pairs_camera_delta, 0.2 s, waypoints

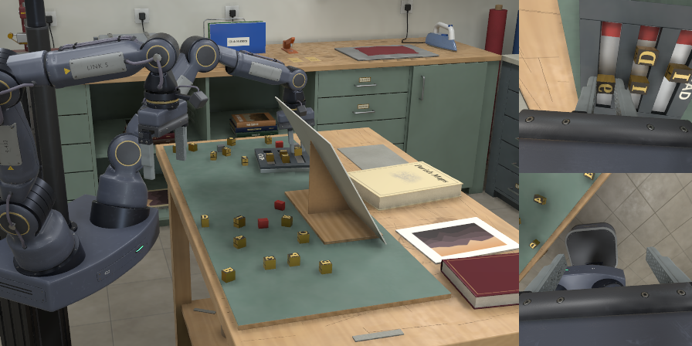R -189 -19 1340, 0 93 36, -41 32 -85, 110. L 120 -79 2086, 8 93 36, -99 12 -8, 23. Base. Camera 1587, 0 -93 -36

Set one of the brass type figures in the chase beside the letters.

R: position x=+0 y=+0 z=+0 rotation rx=+0.0 ry=+0.0 rz=-0.1 | L: position x=-1 y=+4 z=+1 rotation rx=-0.3 ry=-0.5 rz=+1.4 grip=-23 | base forward=+0 left=+0 turn_left=+0.0
